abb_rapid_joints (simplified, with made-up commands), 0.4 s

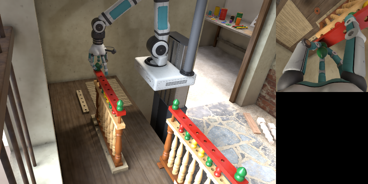R joints 6 -3 131 -1 50 -6, 430 -44 409, 3 -2 -100, 100 1 3, 19, tips 0 -17 145, 90 -29 145, 10 14 145, -10 14 146, -89 -29 145. Torso joints 866. Base. Camera 712 1169 1004, -36 -77 -52, -92 38 7
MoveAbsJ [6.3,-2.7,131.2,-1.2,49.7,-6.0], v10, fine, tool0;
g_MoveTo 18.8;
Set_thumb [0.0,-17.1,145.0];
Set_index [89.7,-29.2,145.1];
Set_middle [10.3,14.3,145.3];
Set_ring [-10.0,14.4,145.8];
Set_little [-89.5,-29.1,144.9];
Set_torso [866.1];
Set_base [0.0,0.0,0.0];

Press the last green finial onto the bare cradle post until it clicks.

MoveAbsJ [6.3,-2.5,130.8,-1.2,50.4,-6.0], v10, fine, tool0;
g_MoveTo 22.6;
Set_thumb [0.0,-18.8,144.7];
Set_index [89.4,-29.2,145.3];
Set_middle [11.6,16.3,145.1];
Set_ring [-11.1,16.2,145.6];
Set_little [-89.2,-28.9,145.1];
Set_base [0.0,0.1,0.0];
